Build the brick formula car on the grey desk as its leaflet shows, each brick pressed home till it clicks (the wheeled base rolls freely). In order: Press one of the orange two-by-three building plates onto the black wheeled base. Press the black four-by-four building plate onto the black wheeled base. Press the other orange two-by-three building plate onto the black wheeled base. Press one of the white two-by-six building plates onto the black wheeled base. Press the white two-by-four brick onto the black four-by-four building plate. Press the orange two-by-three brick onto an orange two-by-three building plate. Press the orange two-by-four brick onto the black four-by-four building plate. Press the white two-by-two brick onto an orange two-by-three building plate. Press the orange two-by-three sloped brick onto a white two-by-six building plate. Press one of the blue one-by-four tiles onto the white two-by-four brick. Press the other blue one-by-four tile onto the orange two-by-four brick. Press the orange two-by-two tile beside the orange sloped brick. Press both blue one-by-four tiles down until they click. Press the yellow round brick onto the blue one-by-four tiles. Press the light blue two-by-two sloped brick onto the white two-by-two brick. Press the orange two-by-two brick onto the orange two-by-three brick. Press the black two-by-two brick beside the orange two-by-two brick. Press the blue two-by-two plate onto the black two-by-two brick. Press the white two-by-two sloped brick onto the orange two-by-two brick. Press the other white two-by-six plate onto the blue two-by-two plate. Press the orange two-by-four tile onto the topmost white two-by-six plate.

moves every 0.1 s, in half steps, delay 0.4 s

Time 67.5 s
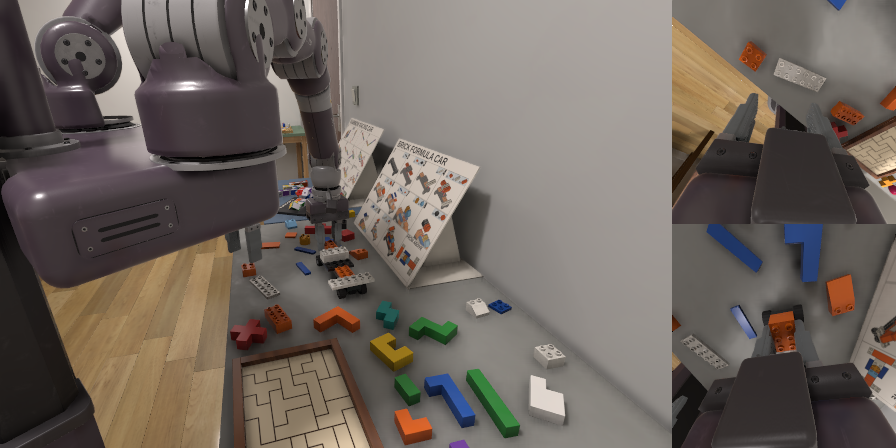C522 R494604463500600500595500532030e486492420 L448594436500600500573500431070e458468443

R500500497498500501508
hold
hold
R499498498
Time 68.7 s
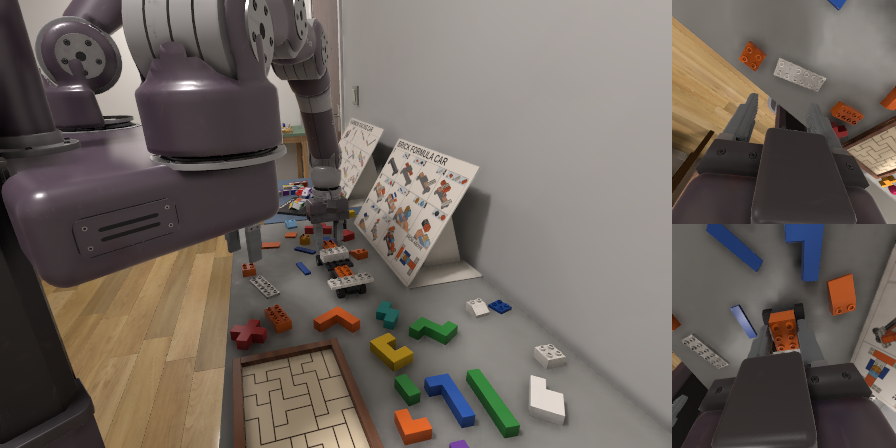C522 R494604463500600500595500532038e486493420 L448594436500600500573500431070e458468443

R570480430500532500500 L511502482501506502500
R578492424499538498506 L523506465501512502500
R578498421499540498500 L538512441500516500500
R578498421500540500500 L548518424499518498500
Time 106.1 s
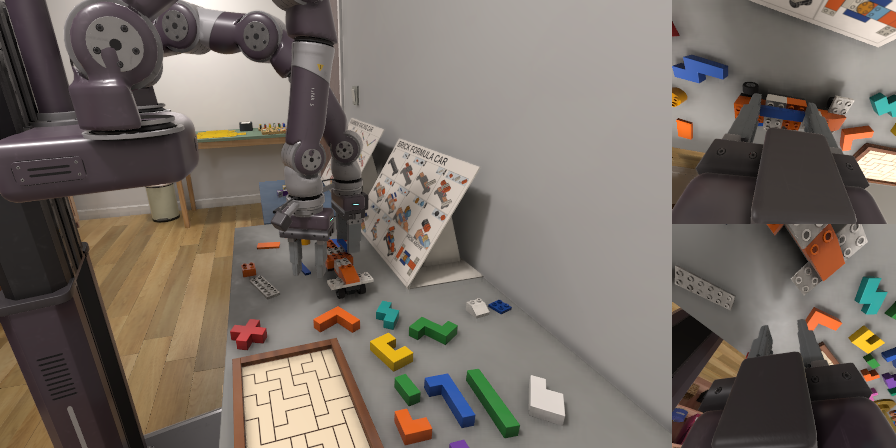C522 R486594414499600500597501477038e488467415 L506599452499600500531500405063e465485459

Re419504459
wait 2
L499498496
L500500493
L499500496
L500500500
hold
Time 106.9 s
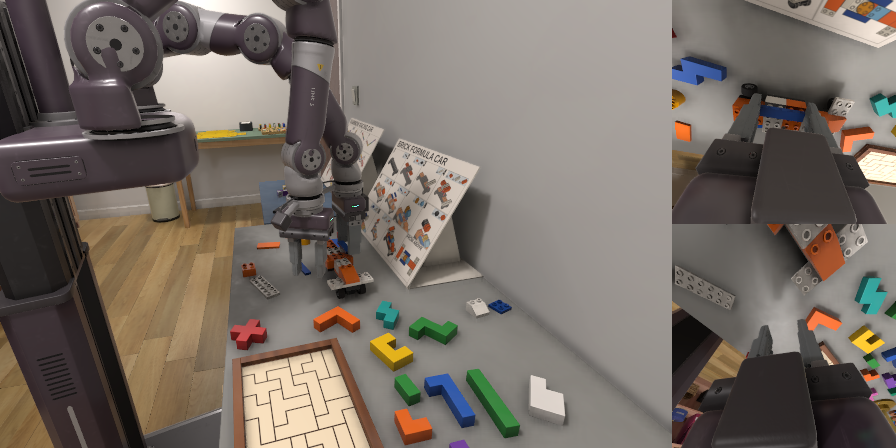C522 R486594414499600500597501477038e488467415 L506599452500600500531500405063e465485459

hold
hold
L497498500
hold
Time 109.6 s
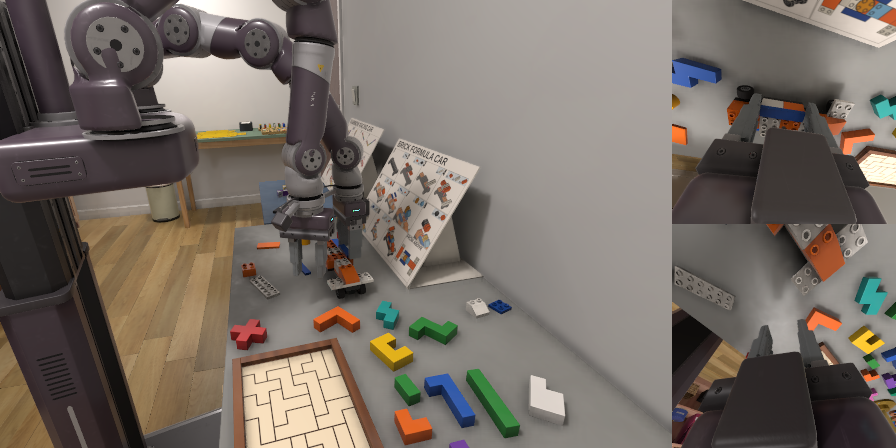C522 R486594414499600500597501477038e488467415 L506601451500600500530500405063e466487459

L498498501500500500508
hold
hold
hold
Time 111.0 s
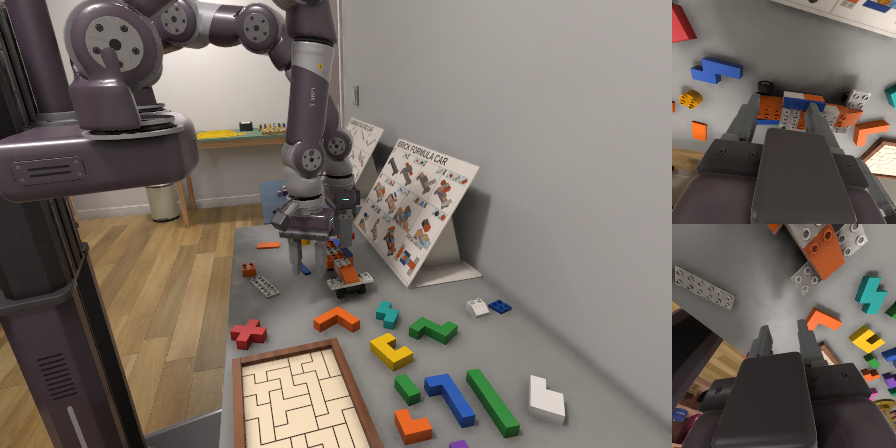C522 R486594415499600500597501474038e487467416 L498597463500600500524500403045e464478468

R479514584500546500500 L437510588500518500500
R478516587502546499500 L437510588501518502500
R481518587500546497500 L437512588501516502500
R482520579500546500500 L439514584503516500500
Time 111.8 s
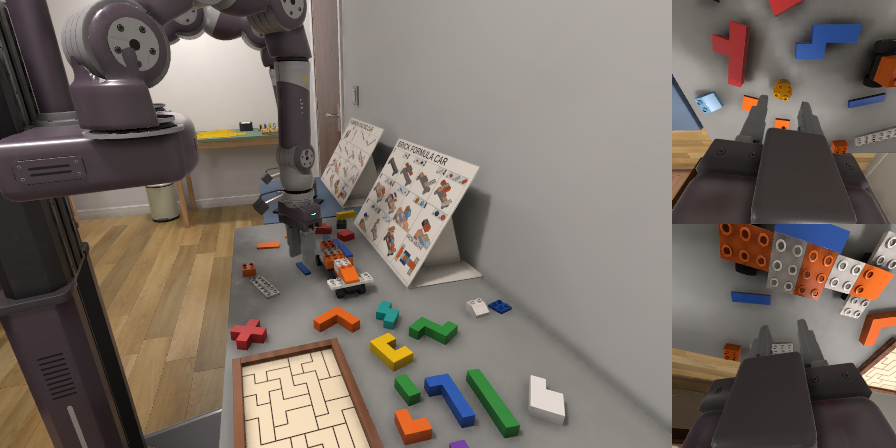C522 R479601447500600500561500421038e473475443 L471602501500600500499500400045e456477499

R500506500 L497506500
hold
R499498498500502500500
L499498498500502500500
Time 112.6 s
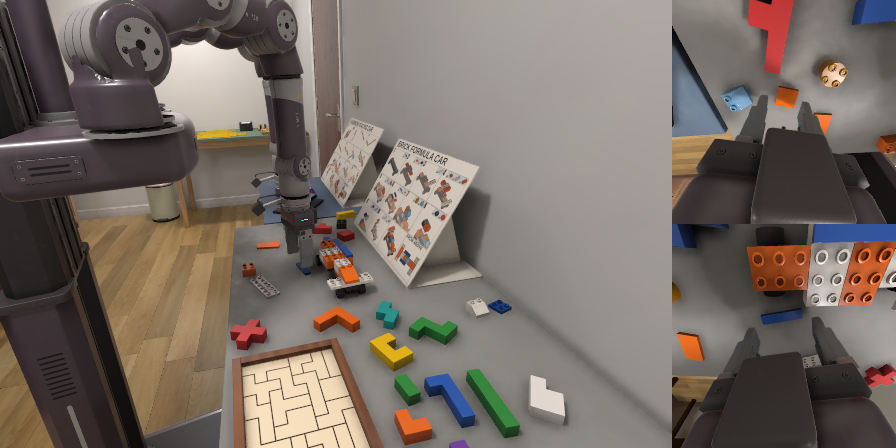C522 R476607457500600500545500411076e470481447 L464608512500600500492500400045e453481507

R500498497
L499498496
R500500497
L500498497
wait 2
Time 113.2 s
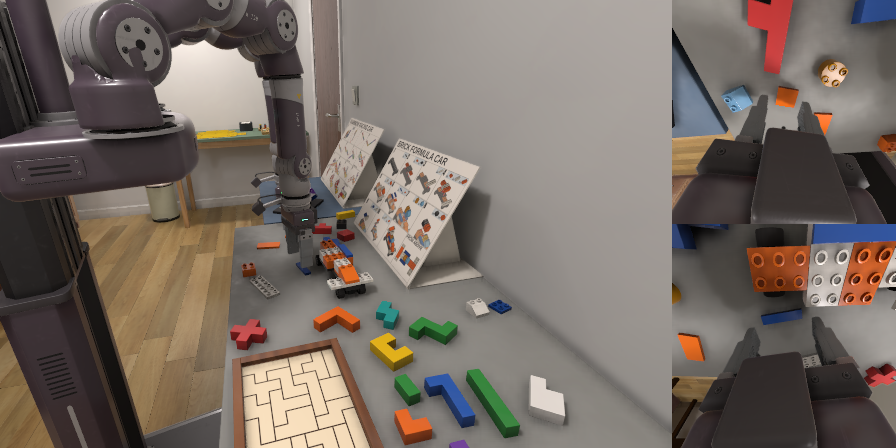C522 R477607457500600500545500411076e470481447 L464608512500600500492500400045e453481506

R498506501
R498514504
R500524503
R500530500
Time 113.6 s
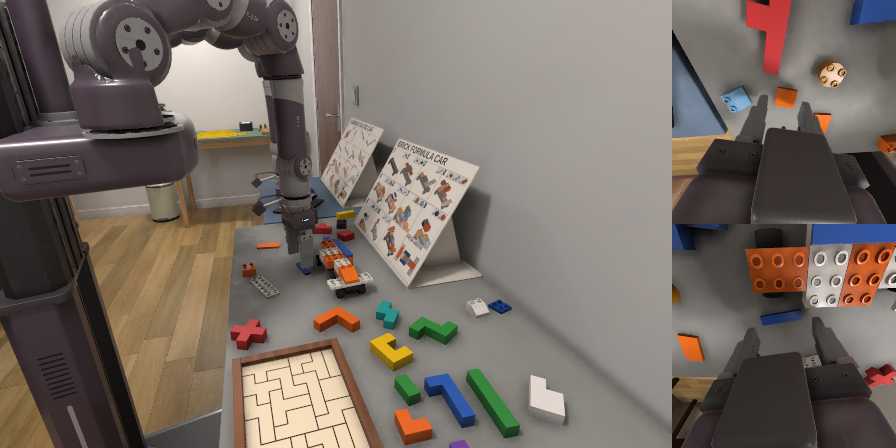C522 R477607456500600500545500411076e470481447 L464608511500600500492500400045e453481506

R499526498
R499516498
R499506498
R498502497
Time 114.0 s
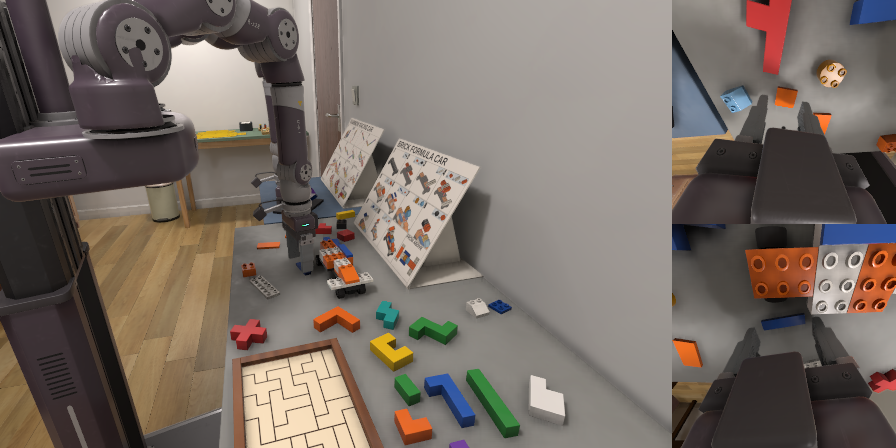C522 R477612457499600500545500411076e471486448 L464608511500600500492500400045e453481506

hold
hold
hold
R500500497500500500460
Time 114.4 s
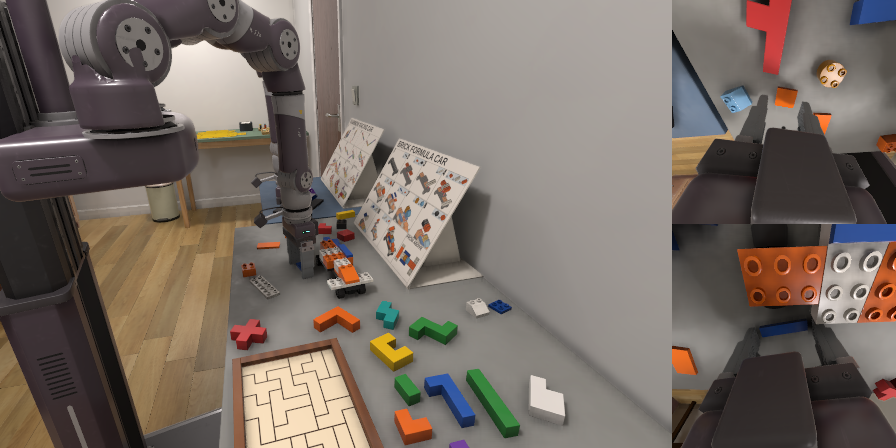C522 R477615457500600500545500411076e471489448 L464608511500600500492500400045e453481506

R500500497500500500460
R499500498500500500460
R499500498500500500490
R499500498500500500490
R499500498500500500490
hold
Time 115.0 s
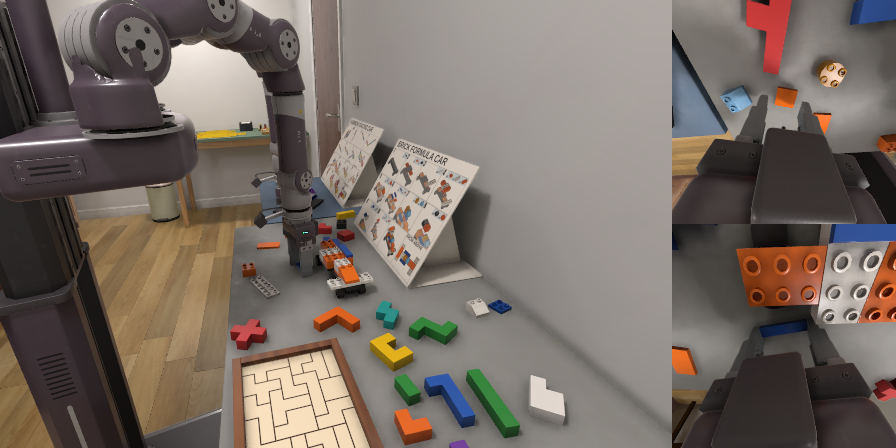C522 R477615457500600500545500411063e471489448 L464608511500600500492500400045e453482506

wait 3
R499484498
R500464497
R502440496500502500500
R507424492500504500500
R523424480500510500500
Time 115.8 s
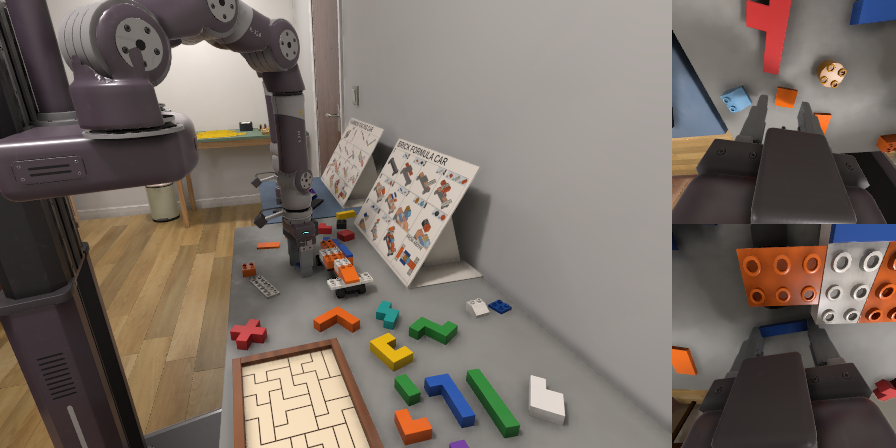C522 R477614457500600500545500411063e471488448 L464608511500600500492500400045e453482506

R541436469500514500500
R557462459498516501500
R562488456498516501500
R543510467500510500500
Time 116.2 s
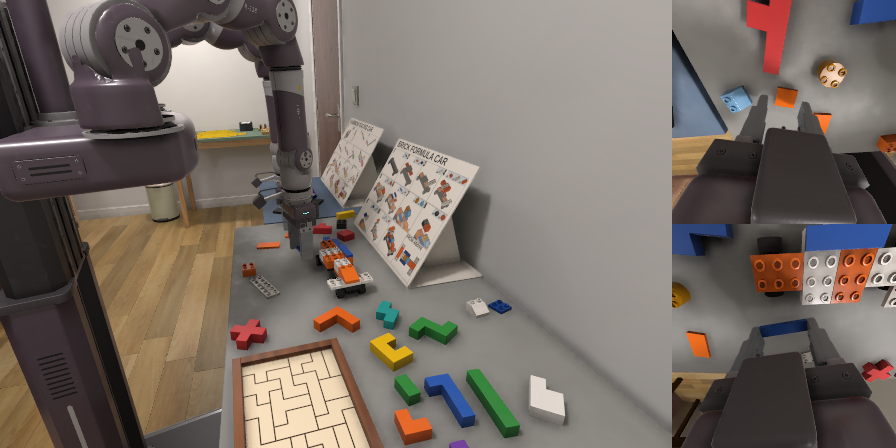C522 R479599456500600501542501409063e471473444 L464608511500600500492500400045e453482506

R519522483
R505518494500502497500
hold
R499500498
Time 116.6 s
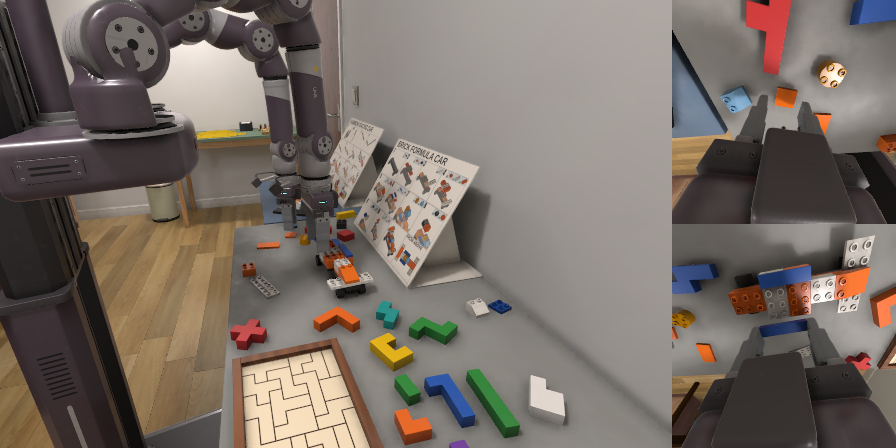C522 R491595448499600500532501405063e480470436 L464608511500600500492500400045e453482506

hold
hold
R500502500 L501506494
R500504500 L502514493
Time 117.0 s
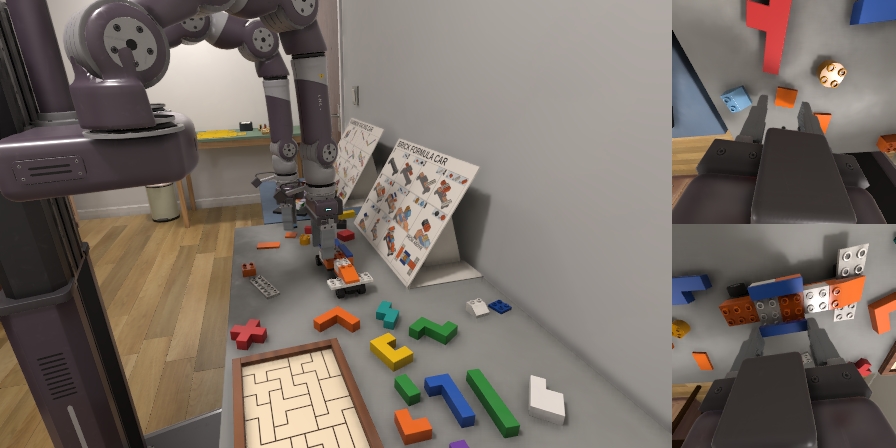C522 R492598447500600501532501405063e481472436 L464608511500600500492500400045e453481506

R500504500 L501522494
L500528497
R499500498 L499524498
L499514498
L499506498
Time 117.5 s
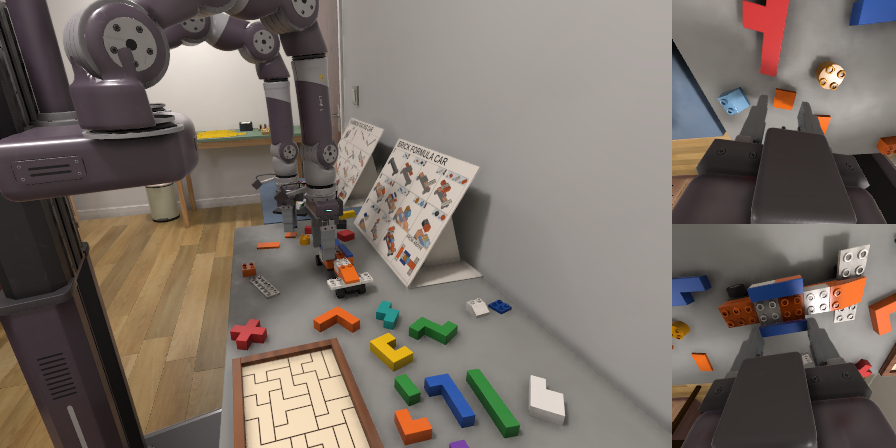C522 R492599447500600500532500405063e481474437 L464610511500600500492500400045e454485506

L499502498
L499500498
hold
hold
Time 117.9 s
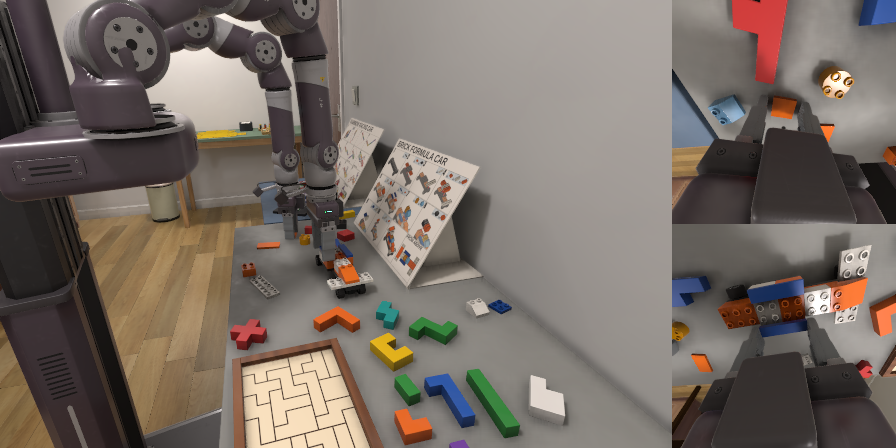C522 R492599447500600501532500405063e481474437 L464615511500600500492500400045e454489506

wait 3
R499500498 L499498498500502500460
R499502498 L499498498500502500460
R499504498 L499498498500500500469
R499504498
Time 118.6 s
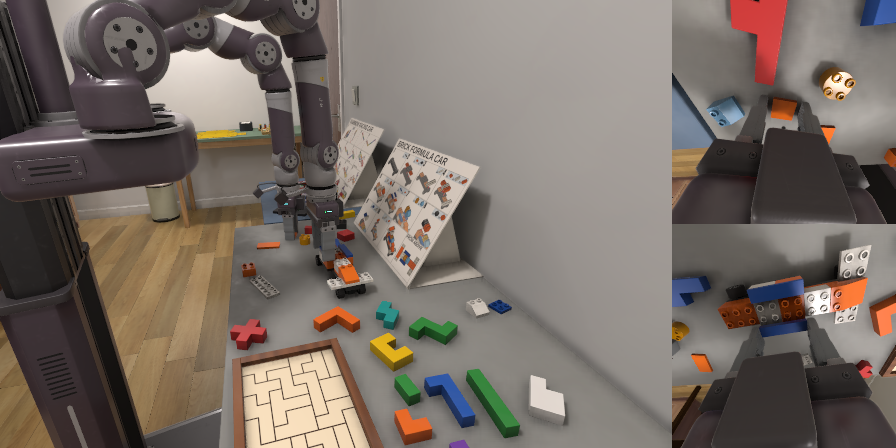C522 R492599447500600501532500405063e481474437 L464615511500600500492500400045e454489506

R498510497
R498518497
R498526497
R498534494
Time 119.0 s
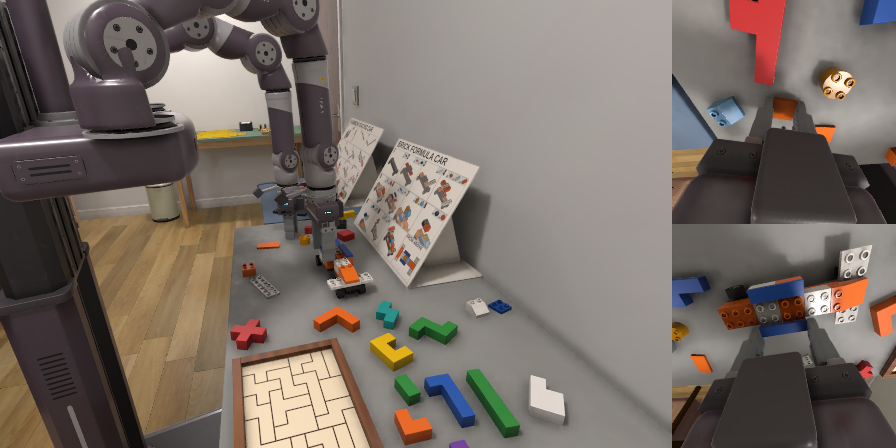C522 R492599447500600500532500405063e481474437 L464615510500600500491500400031e455489506

hold
R501530494498500501500
R502512499 L503498500
R501500502
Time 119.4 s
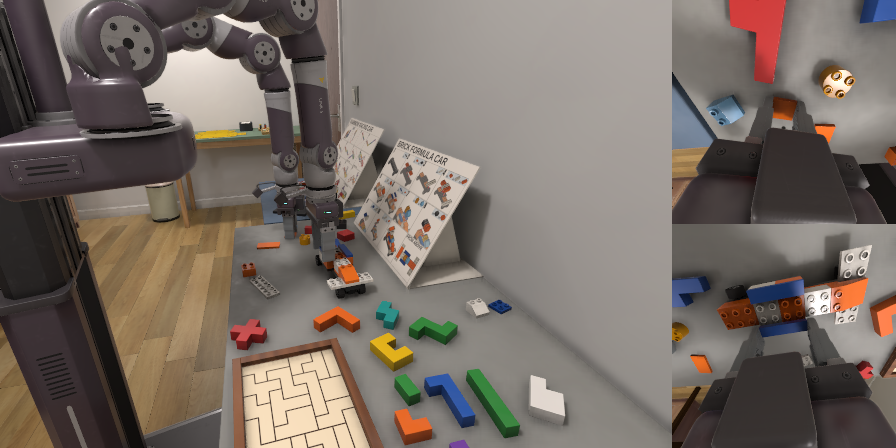C522 R492600447501600501532500405063e481475437 L464615510500600500491500400031e455489506

R501498502
hold
hold
hold
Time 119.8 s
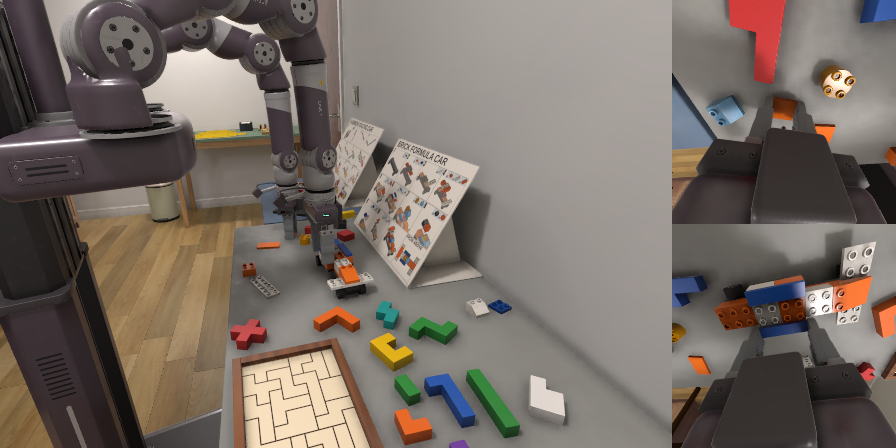C522 R492601447500600501531500405063e481475437 L464615511500600500491500400031e454489506

hold
hold
R499498498500500500510
R499498498500500500508
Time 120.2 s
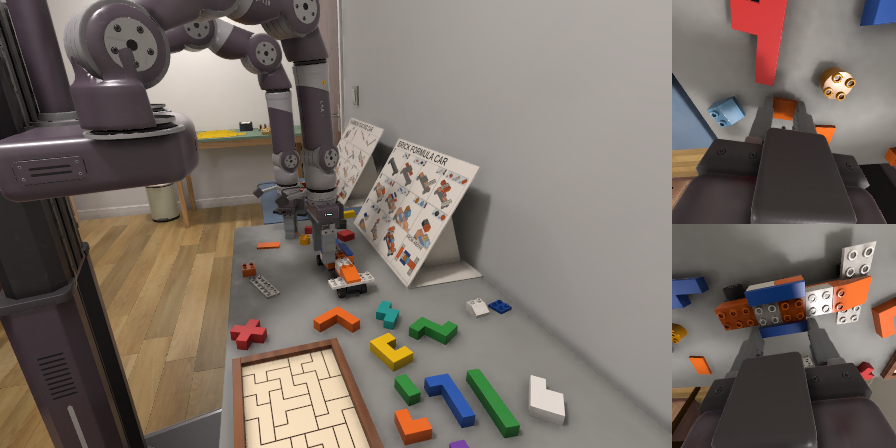C522 R492601447500600500532500405063e481475437 L464615511500600500491500400031e454489506

hold
hold
R499500498
hold
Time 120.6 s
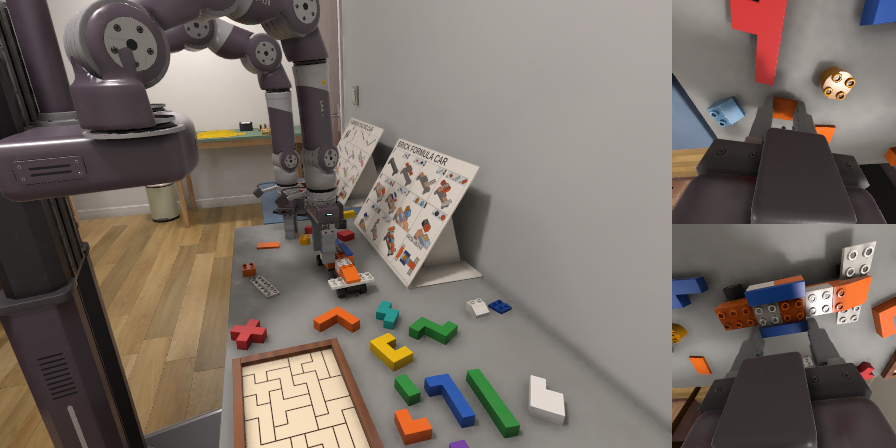C522 R492601447500600500531500405073e481475437 L464615511500600500491500400031e454489506

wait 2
R499494498
R499488498
R499484498
R499484498500500500460
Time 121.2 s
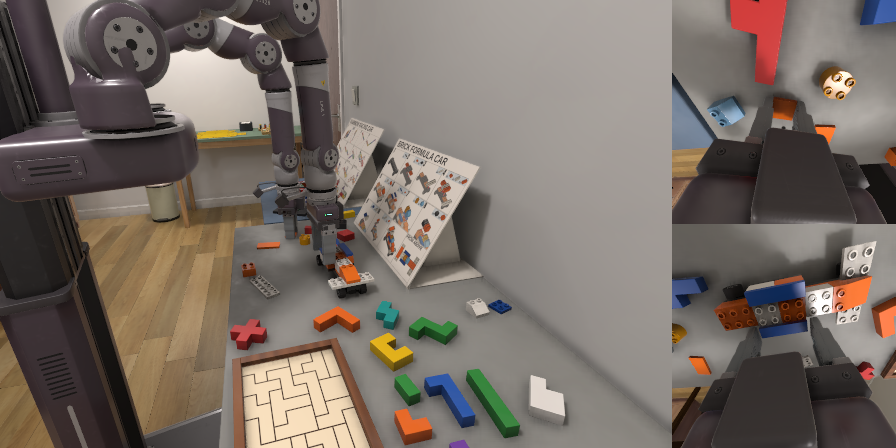C522 R492601447500600500531500405071e481475437 L464615511500600500491500400031e454489506

R506490501500500500460
R512496503500500500460
R510502503
R503506500
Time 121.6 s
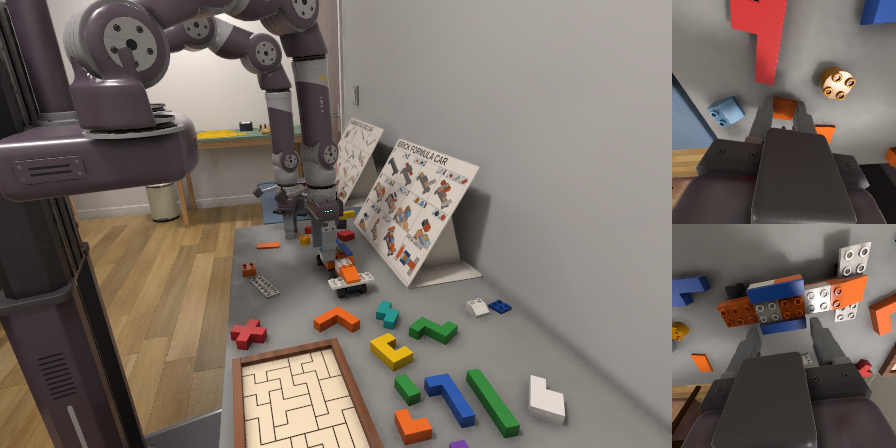C522 R492598447500600500531500405053e481473437 L464615511500600500491500400031e454489506

R498510497
R496514495
R499518496
R498526494
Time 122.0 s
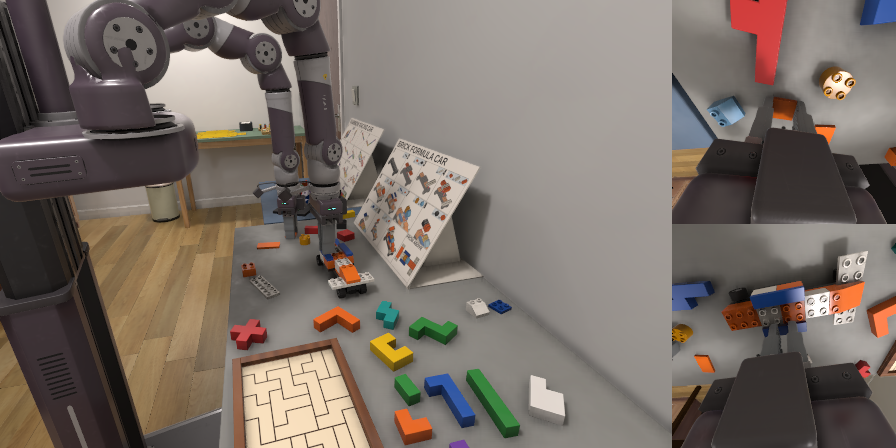C522 R494598448500600500532500405013e482474436 L464615511500600500491500400031e454489506

hold
hold
R499514496
R499504498
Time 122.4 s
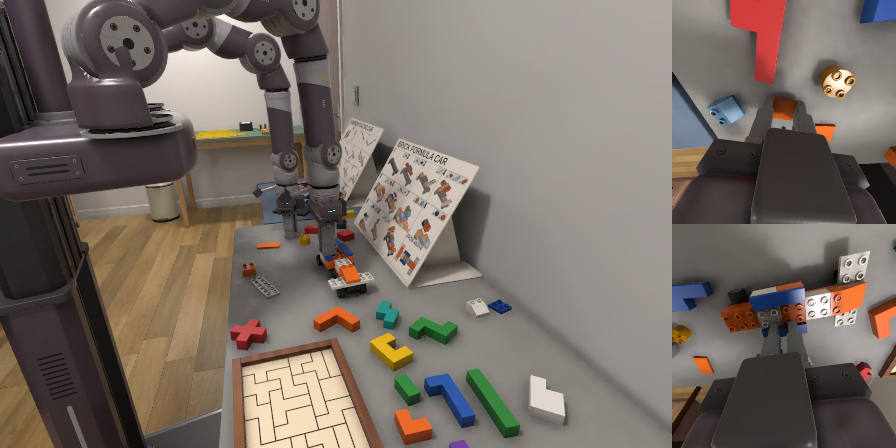C522 R494599448500600500532500405013e482475436 L464615510500600500491500400031e454489506

R499500498
hold
hold
hold
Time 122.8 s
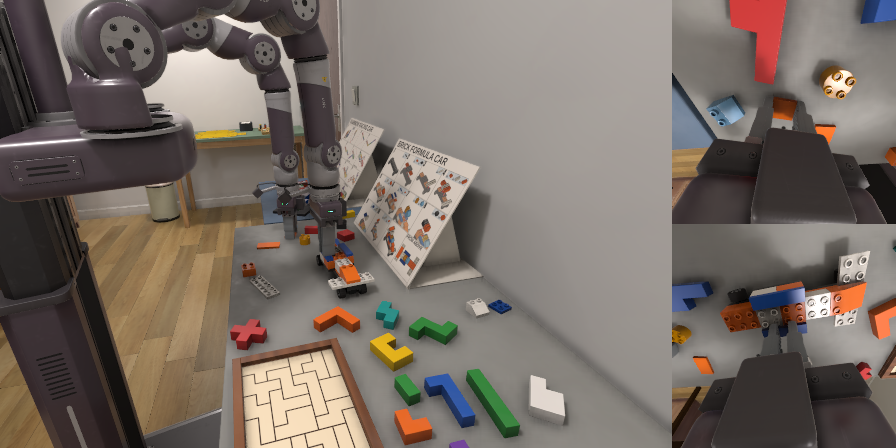C522 R494599448500600500532500405013e482474436 L464615511500600500491500400031e454489506

hold
R494488492 L499480498
R487476480500498500500 L502460496
R469476453500496500500 L518446481500506500500
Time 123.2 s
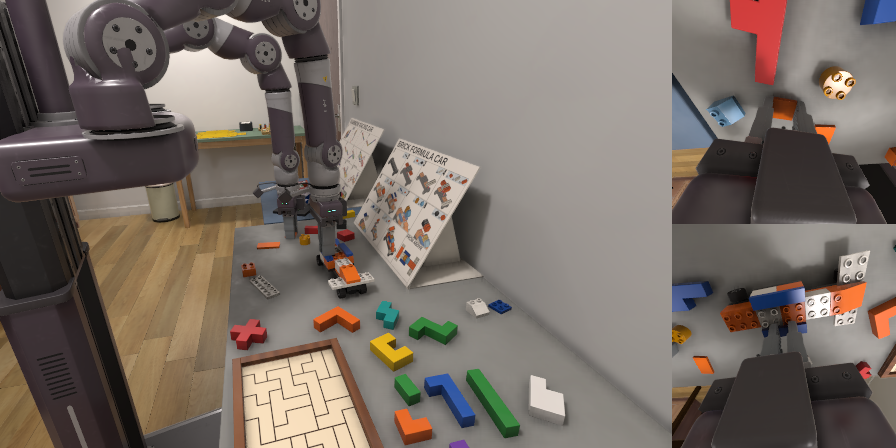C522 R494599448500600500532500405013e482474436 L464615511500600500491500400031e454489506

R456484428500494500500 L537442462500516500500
R449490416500494500500 L554456442501526502500
R447494414500494500500e515494474 L564474429501536502500e514492462
R447498414500494500500 L568484421500540500500
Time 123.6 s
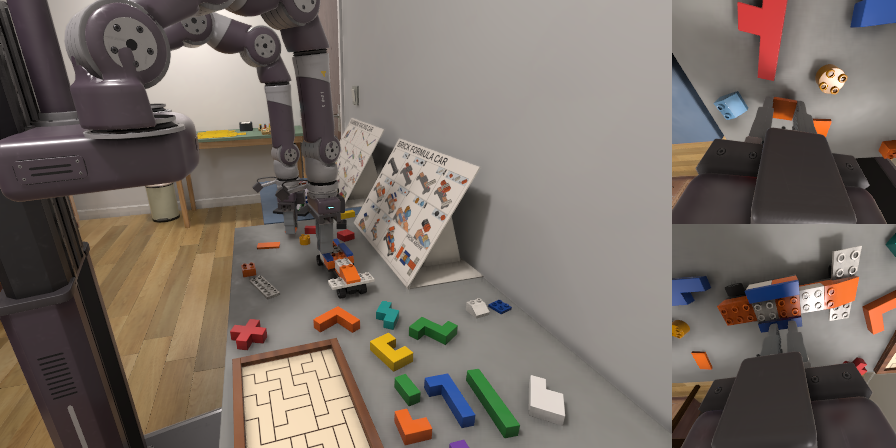C522 R491595443500600500533500406013e481470434 L466608509500600500489500401031e455482504

R446498416500494500500 L564488416500540500500
R444496417500494500500 L559488412499540498500
R449496423500494500500 L554486409497540500500
R460498440 L550488407497542500500
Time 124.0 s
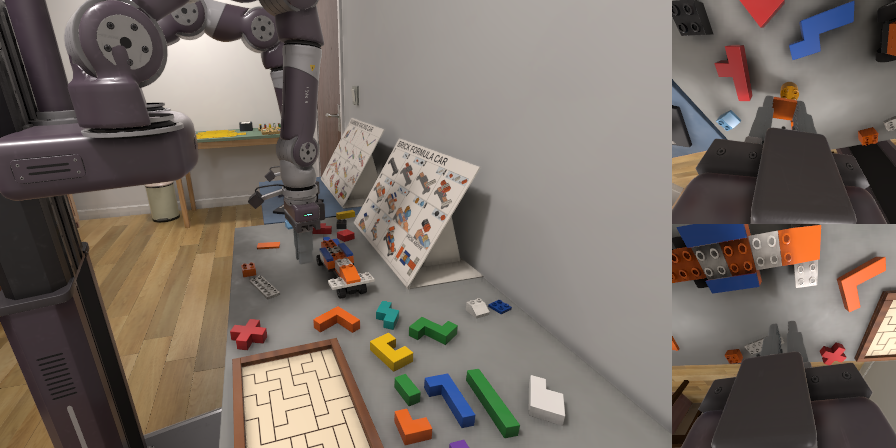C522 R481594427500600500537500407013e483467429 L478601497500600500469500405031e458477494

R473498461498496501500 L546488405499540498500
R485498481 L539488405499540498500
L533488402497542500500
L529488400497542500500
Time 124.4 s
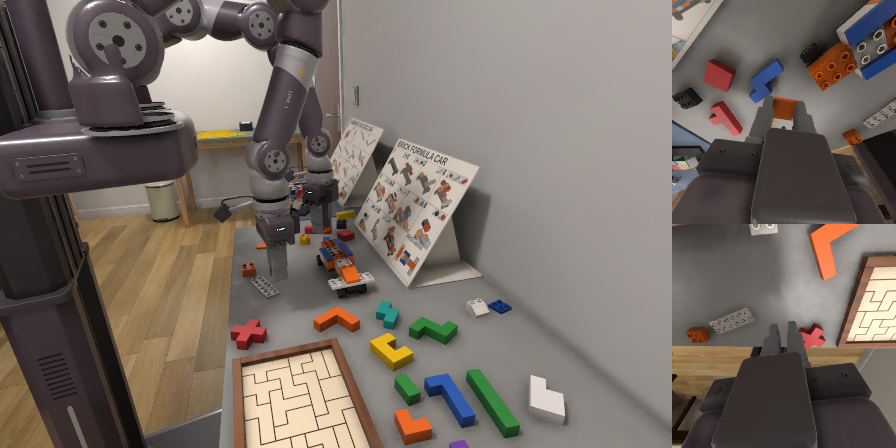C522 R469594408500600501541501409013e488470418 L492598475499600501438500421031e463478474

L524490399499540498500
L518494401499540498500
L513498408497538500500
L506510435498526501500
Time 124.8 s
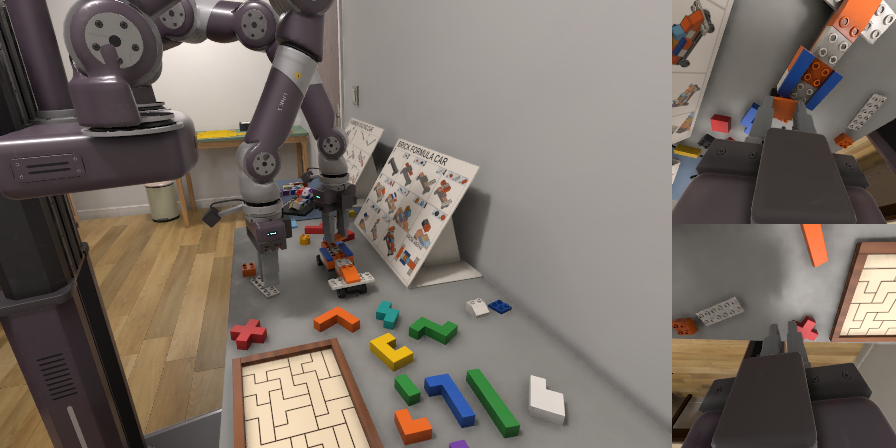C522 R468594406499600500542501409013e489471416 L500596454500600501417500444031e464479460

L502520466498512501500
L499518488499504498500
L499508498499502498500
hold
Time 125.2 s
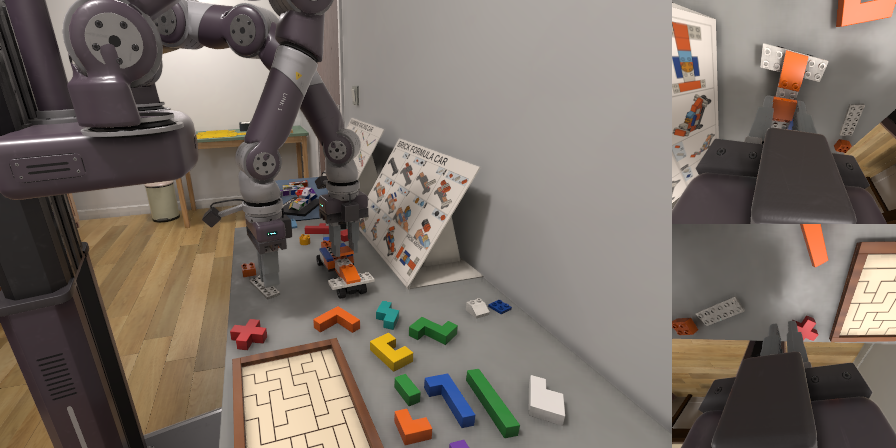C522 R468594406499600500542501409013e489471416 L503596435499600501405500468031e462484448

hold
hold
hold
L495498504
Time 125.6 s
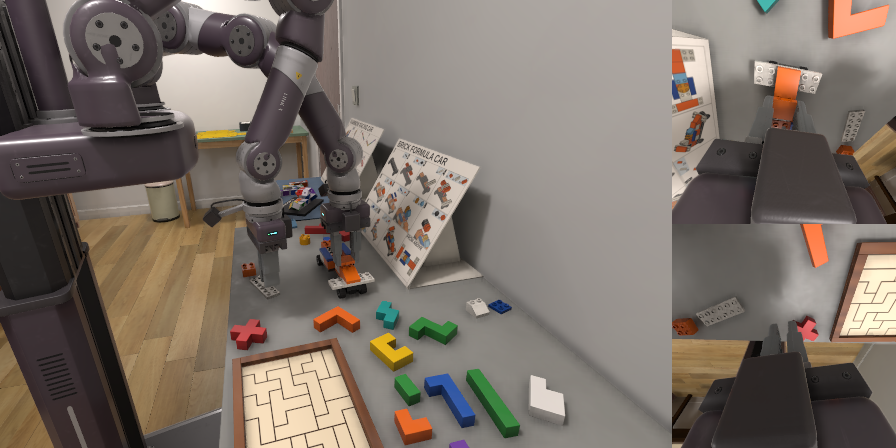C522 R468594406499600500542500409013e488471416 L504599433500600500405500470031e462487447

R497500502 L496498505
hold
hold
hold
L497500500
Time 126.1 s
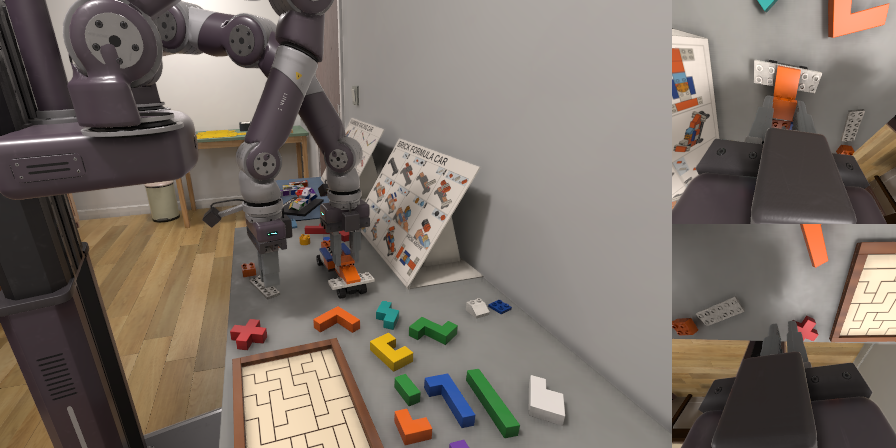C522 R468594406499600500542501409013e488471416 L503599434500600500405500470031e463487448

L498502497
L499502498
L498502501
hold
hold
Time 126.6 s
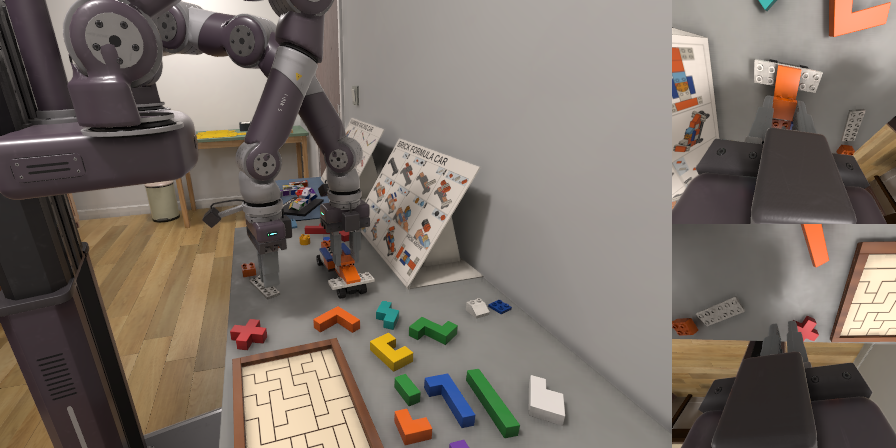C522 R468594406499600500542501409013e488471416 L503599433499600500405500470031e462487447

L497498500
hold
hold
hold
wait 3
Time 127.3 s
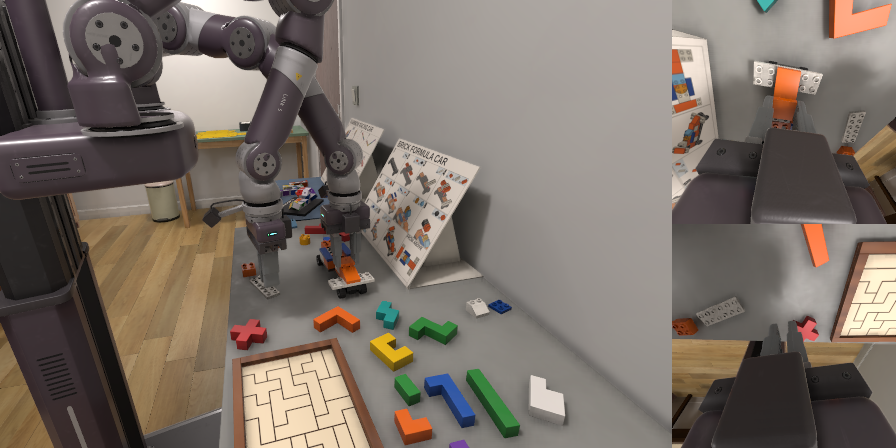C522 R468594406499600500542501409013e488471416 L504600433500600500405500470031e463488447

hold
L497500500
hold
L498502501
L498502501
L496502501
L496508501
L492516503
L491524504500500500500
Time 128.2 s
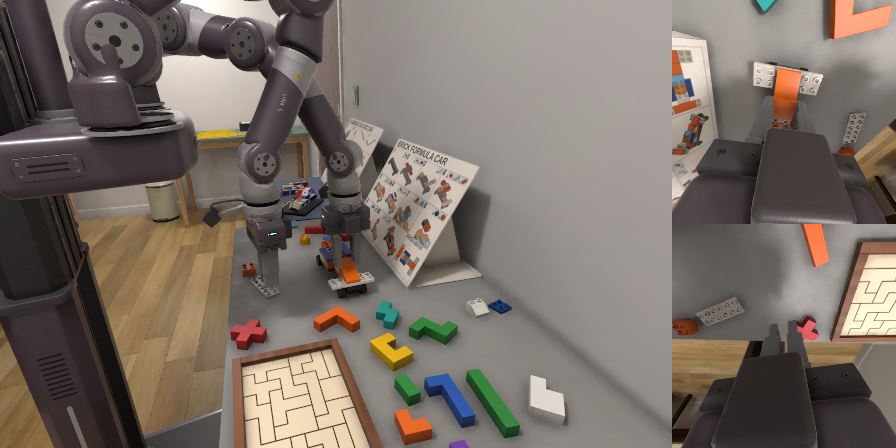C522 R468594406499600500542501409013e488471416 L504600433500600500405500470031e463488447

L488530504
L488530504
L488528504
L492516503
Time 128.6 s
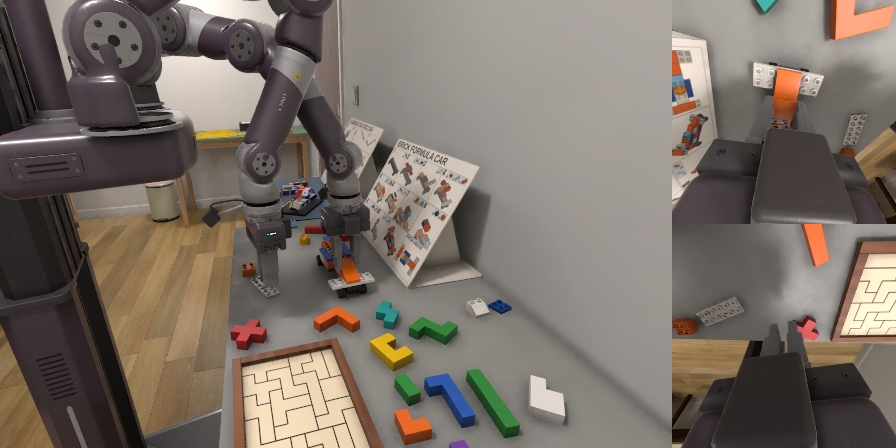C522 R468594406499600500542500409013e488471416 L504601433500600500405500469031e463489447

L496504501
L496500501
hold
hold
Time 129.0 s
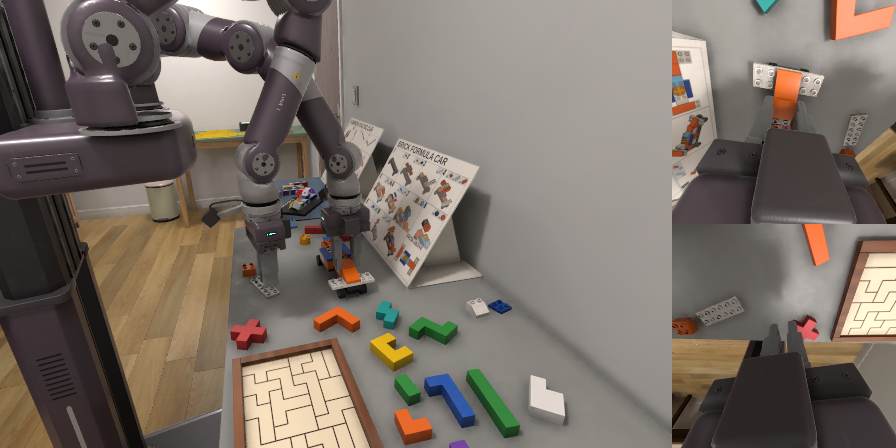C522 R468594406500600500542500409013e489471416 L504601433500600500405500469031e463490447

L497500502500500500510
L497500502500500500508
hold
L497498500
